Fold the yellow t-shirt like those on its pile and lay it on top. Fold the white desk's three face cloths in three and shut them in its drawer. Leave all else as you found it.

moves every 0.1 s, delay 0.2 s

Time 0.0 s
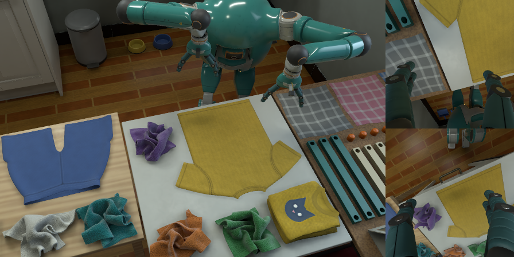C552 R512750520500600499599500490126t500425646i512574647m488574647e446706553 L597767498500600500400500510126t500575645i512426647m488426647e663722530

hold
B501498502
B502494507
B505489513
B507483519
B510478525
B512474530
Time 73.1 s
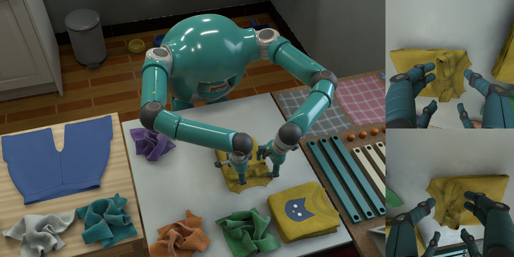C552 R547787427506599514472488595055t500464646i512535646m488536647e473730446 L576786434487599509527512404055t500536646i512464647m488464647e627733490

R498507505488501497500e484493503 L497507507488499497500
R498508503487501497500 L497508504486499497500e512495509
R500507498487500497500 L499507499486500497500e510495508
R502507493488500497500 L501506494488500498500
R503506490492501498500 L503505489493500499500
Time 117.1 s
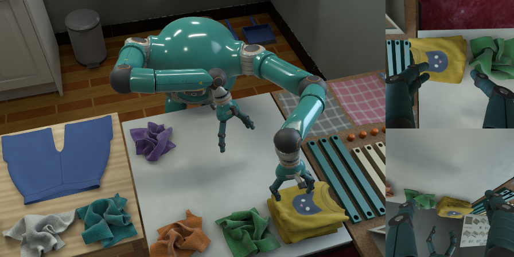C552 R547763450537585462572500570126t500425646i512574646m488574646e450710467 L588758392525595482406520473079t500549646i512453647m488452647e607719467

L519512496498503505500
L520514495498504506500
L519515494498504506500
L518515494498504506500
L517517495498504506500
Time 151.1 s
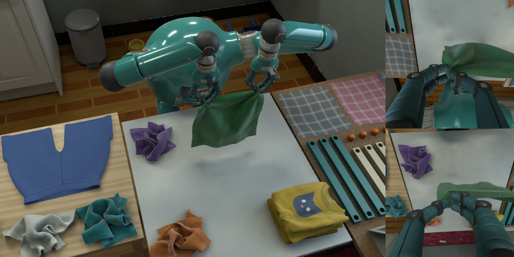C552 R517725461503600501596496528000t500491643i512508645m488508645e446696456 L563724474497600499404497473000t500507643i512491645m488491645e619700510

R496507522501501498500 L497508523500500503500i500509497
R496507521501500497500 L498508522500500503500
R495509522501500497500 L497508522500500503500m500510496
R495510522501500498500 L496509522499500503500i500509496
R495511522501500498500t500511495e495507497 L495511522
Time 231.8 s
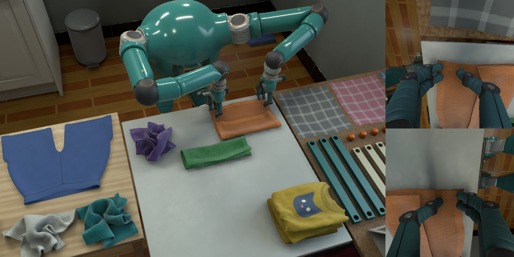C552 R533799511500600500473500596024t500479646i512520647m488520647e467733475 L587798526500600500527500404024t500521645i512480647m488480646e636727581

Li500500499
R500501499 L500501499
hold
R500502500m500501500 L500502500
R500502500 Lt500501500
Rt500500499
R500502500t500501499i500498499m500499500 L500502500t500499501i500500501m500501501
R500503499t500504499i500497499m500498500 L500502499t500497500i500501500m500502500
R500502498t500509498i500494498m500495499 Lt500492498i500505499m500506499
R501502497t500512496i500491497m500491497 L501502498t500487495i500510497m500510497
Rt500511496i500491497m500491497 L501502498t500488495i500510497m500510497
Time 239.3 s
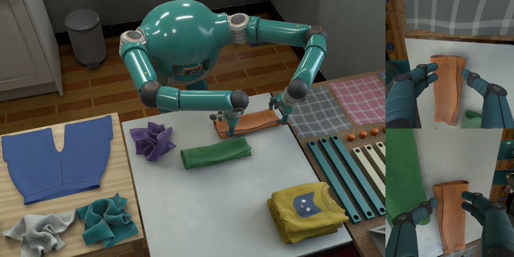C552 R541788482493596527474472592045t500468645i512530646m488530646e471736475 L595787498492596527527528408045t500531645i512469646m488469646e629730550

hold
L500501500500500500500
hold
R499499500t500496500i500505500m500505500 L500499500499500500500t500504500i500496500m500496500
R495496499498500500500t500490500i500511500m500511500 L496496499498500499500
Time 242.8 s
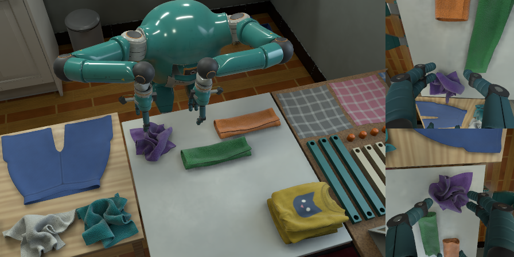C552 R462763467492600498472500596064t500459645i512540646m488540646e397722492 L512768479487599496527500404051t500534645i512466646m488466646e586718514

R496500503500509499500t500512500i500488500m500488500 L500501502499503500500t500499500i500501500m500501500
R494501503499512499500t500503500i500498500m500498500 L500501502499504501500t500495499i500503499m500503499
R493502504499515499500t500507498i500495499m500495499 L500501503499505501500t500498500i500502500m500502500
R494503505500516498500t500501500i500499500m500499500 L500501504499506500500t500496500i500503500m500503500
R494504506500517498500t500505499i500496499m500496499 L499501504499507500500t500501501i500501501m500501501
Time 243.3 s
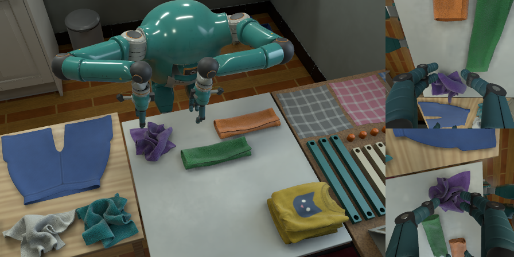C552 R460763469492600498488501599038t500472645i512528646m488528646e395722493 L512768480486599495522499403041t500529645i512471646m488471646e587718514

R493505506500517499500t500500501i500498501m500499501 L499501504499506501500
R494506506500517499500t500503500i500498500m500498500 L499501504499506501500
R494506506500517498500t500498501m500500501 L499502504499506500500
R494506506499517498500 L499502505499506500500e501499501
R494506505499517499500 L499501505499506500500e502497502
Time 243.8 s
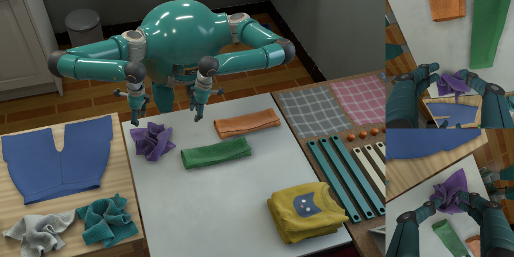C552 R456766472496600500523501597031t500476645i512524646m488524646e390723498 L511769482485599495509496401040t500529646i512472647m488472647e588719514

R495507505500517499500 L499501505499506501500
R495507506500517498500 L498502505499506501500
R495508506500517498500 L498502505499506500500
R495508506500517499500t500504500i500497501m500495500 L498501505499506500500t500499500i500501500m500501500
R496508506500517499500t500505500i500496501 L499502506499507501500t500495499i500504499m500504499
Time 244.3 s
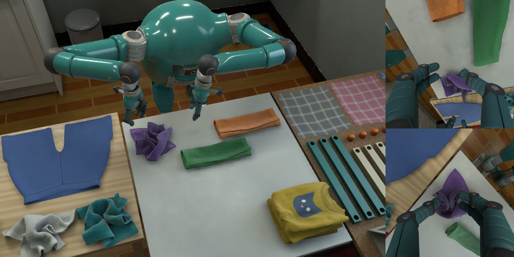C552 R453770475499600500553501585033t500474646i512524646m488525647e385724503 L510770485484599495498494400040t500529646i512472647m488472647e589719514

R496508507500517499500t500501499i500501500m500498499 L499503506499507501500t500497500i500503500m500503500
R496509507500517500500t500505499i500497499m500496499 L498503506499507500500t500495499i500504499m500504499
R496510507500517500500t500501500i500498500m500499500 L497503507499507500500t500499500i500501500m500501500
R496511507500517500500 L496503507498507501500
R496512508500517500500 L496503507498507501500t500501500
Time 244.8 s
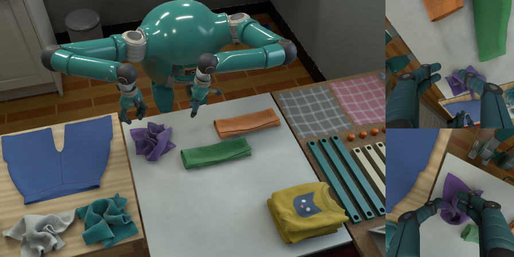C552 R451775479500600500578500563023t500480645i512521646m488519646e382724507 L509772489482598495485492401031t500524645i512476646m488476646e590720514

R497514507500516500500 L497503508499507501500
R498515506500516500500 L497502508499507501500
R499517506500517500500 L498502506498507500500
R499519504500516500500 L498501505498508500500
R500521503500512500500 L498501505499507500500
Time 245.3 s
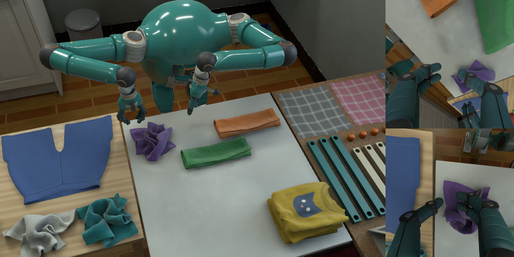C552 R449782482500600500592500538024t500479645i512520647m488520647e380725510 L507773492480598494473489404032t500525645i512476646m488476646e590722514

R502521502500507500500 L499500504499507500500
R502518501500504500500 L500500503499506500500
R502513500500503500500 L500500502499503500500
R501507500
L500500500500501500500
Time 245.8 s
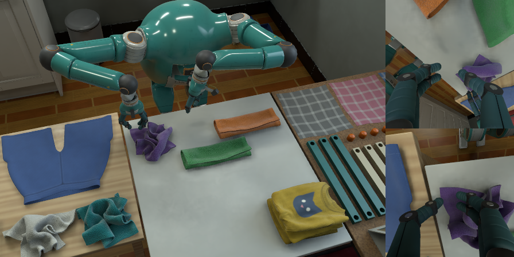C552 R449793483500600500598500522024t500479645i512520647m488520647e379727510 L506773494480598494461487409032t500525645i512476646m488476646e590722514

hold
R500500500
hold
R500502500
R501504499
R501505499
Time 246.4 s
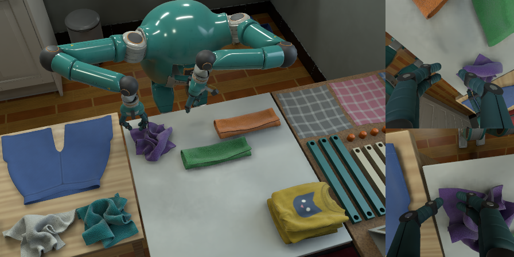C552 R450794483500600500598500521024t500479645i512520647m488520647e380727509 L506773494480598494460486409032t500525645i512476646m488476646e590722514

R501505499
R501505499
R501505499
R501505499
R501505499
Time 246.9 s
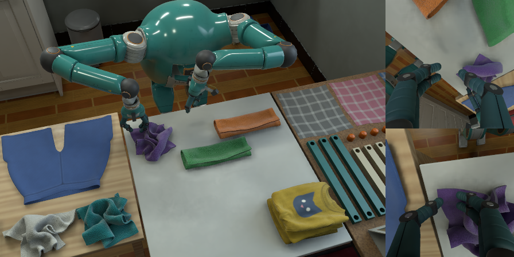C552 R450797483500600500598500521024t500479645i512520647m488520647e380728508 L506773494480598494460486409032t500525645i512476646m488476646e590722514

R500505499
R500505500
R500505500
R500504500
R500500500
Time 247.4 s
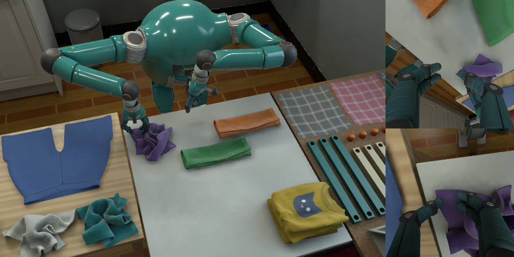C552 R451799483500600500598500521024t500479645i512520647m488520647e380729507 L506773494480598494460486409032t500525645i512476646m488476646e590722514

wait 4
Ri500501500
hold
Rm500501500
R499502500
hold
hold
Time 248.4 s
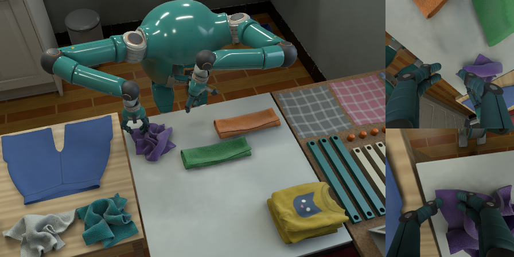C552 R451799483500600500598500521024t500479645i512520646m488520646e380729507 L506773494480598494460486409032t500525645i512476646m488476646e590722514

R500502500
Rt500502500i500499500m500499500
Rt500508498i500494499m500494499
R501502500t500513495i500490497m500490497
Rt500514494i500489496m500489496
R501502500t500510496i500491497m500491497
Ri500494499
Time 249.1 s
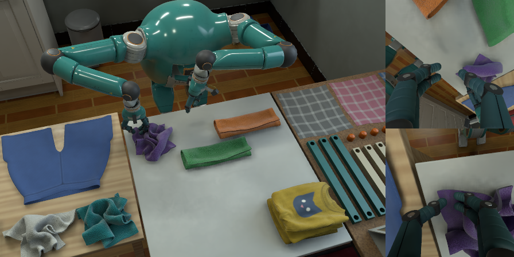C552 R451800483500600500598500521004t500491641i512512644m488512644e381729507 L506773494480598494460486409032t500525645i512476646m488476646e590722514

R501501501t500504499m500496499
R501501501t500505499i500495499m500495499
R501502500
R501502500t500506498i500495498m500495499
R502502500i500494499m500495499
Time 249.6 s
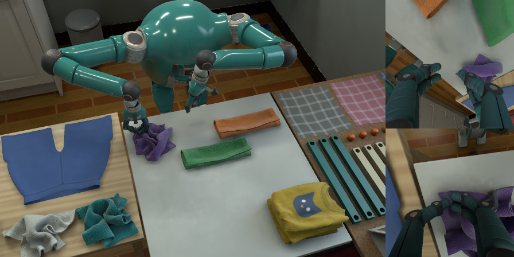C552 R451800483500600500598500521000t500492642i512509644m488509644e381729506 L506773494480598494460486409032t500525645i512476646m488476646e590722514

Rt500507498
R501502501m500495499
R501502501t500508497i500494498m500494498
hold
Rt500509497
hold
R501502500i500493498
Rm500493497
Rt500509496i500492497m500493498
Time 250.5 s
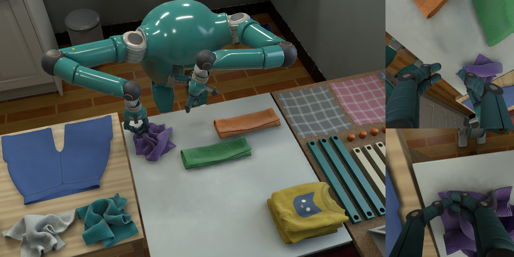C552 R452800483500600500598500521000t500493643i512508645m488508644e381729506 L506773494480598494460486409032t500525645i512476646m488476646e590722514

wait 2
R499500500m500493497 L499500500500502499500t500499500i500501500m500501500
R498497500 L499501500500504499500t500495499i500504499m500504499
R497494499 L498501500499507498500t500498500i500501500m500501500
R496490499500500499500 L497501501499509498500t500494498i500505499m500505499
R494486499m500492497 L495501501498511497500t500501501i500500501m500500501
R493485498501499498500 L495502501498513497500t500500501i500501501m500501501
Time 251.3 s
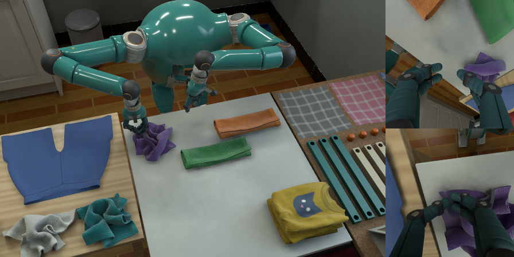C552 R451797483501600500598499521000t500493643i512508645m488508645e380728508 L506773495482598495451487414026t500522645i512478646m488478646e588723513

R493484497 L495502501499514497500t500499500i500501500m500501500
R492484497500499498500t500510496 L495502500499513497500t500501500i500501500m500501500
R491484497500499498500 L495502500498512497500t500500501
R491484497501499497500i500491497 L495501501499512498500t500501500
R491484497501498497500 L494501501499512498500
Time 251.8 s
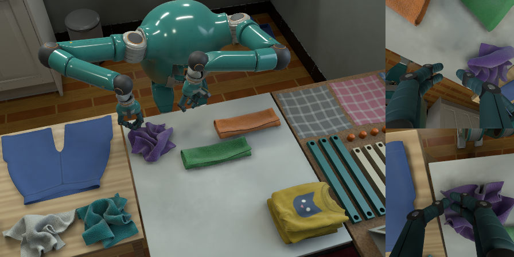C552 R446788481504600501597496523000t500493643i512508645m488508645e377726514 L503774495487599496431488429025t500522645i512480647m488479647e583723511

R491485497501498497500t500510495 L494501500499512498500
R490484496501498497500i500490496m500491496 L494501500499512498500
R489484495501499497500 L494502500499511498500
R490486496500499497500 L495501500499510499500
R492488497500499497500 L496501500499509499500
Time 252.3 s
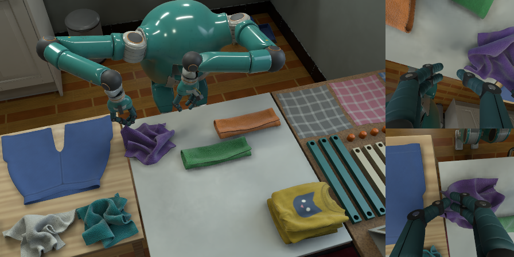C552 R442780479509600503596490525000t500493643i512508646m488508645e375725519 L500775495490599497417490445025t500522645i512480647m488479647e579724509

R493490497500499498500 L497501499499507499500
R495493498501499499500 L498501499500505499500
R498497499 L499500500
L499500500
R500500500
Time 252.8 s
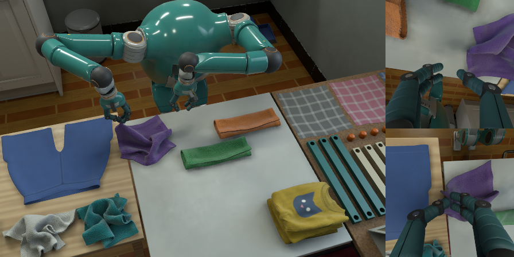C552 R438775478513599504595486527000t500493643i512508646m488508645e373724524 L498776495492600498410492456025t500522645i512480647m488479647e576725508

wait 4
L496501501i500501500m500501500
L492502501500499499500t500496499i500504499m500504499
L486504501500498499500t500499500i500502500m500502500
L482506502500498499500t500500501i500499500m500499500
L479508502500497498500
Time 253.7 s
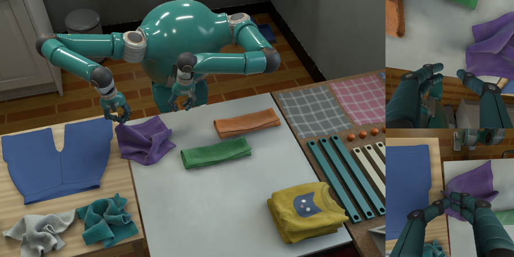C552 R438775478513599504595486527000t500493643i512508646m488508645e373724523 L496776495492600498411492456023t500521645i512481646m488481646e574724508

L477509503501497498500
L477511503501497498500
L478512503500497498500
L479513503500497498500
L480513503500496498500
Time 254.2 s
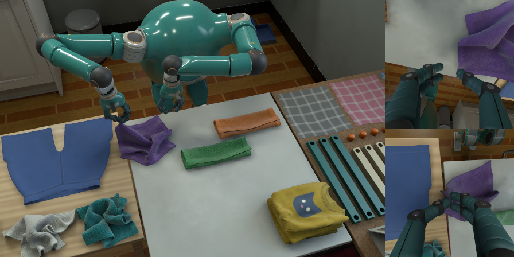C552 R438775478513599504595486527000t500493643i512508646m488508645e373724523 L485780496496600499413496451024t500521646i512480646m488480646e561726506

L480514503500497499500
L481515504500498499500
L484516504501498499500
L487514504
L491511503500499500500
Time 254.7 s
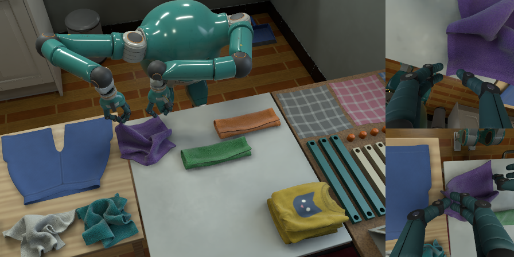C552 R438775478513599504595486527000t500493643i512508646m488508645e373724523 L474788497499600499416499446024t500521646i512480646m488480646e548729505

L495508502
L497504502500499500500
L499501501
hold
hold
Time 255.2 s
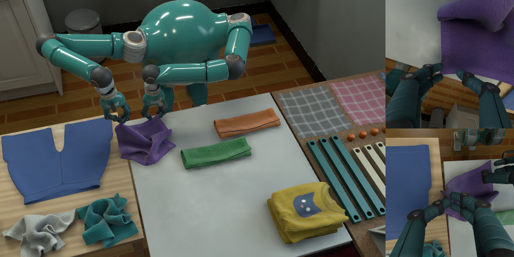C552 R438775478513599504595486527000t500493643i512508646m488508645e373724523 L469794498500600500417500444024t500521646i512480646m488480646e543732506

L500501500
L499503499
L498505499
L498506499
L499506500
L499505500
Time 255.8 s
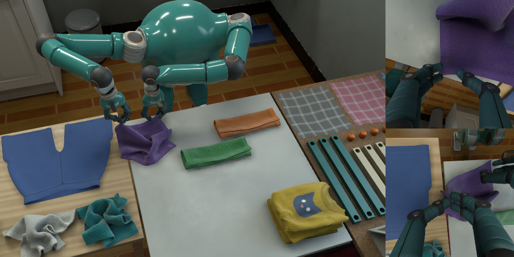C552 R438775478513599504595486527000t500493643i512508646m488508645e373724523 L469795498500600500417500444024t500521646i512480646m488480646e542733506

L499505499
L499506499
L500506500
L500504500
L500500500
